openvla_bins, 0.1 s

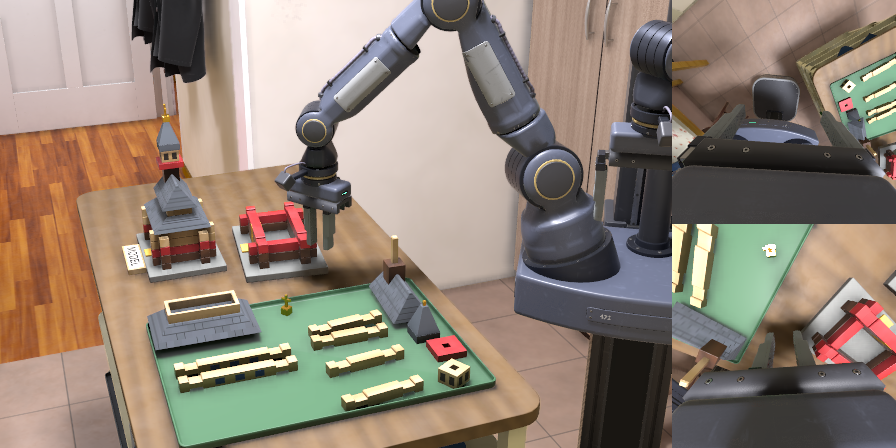R -29 29 1702, 1 91 42, -81 -24 53, 27. L 417 -13 1254, 2 91 42, -97 -9 23, 110. Base. Camera 838, -1 -91 -42

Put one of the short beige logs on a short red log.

132 137 115 129 141 134 62 128 128 128 128 128 128 255 128 128 128
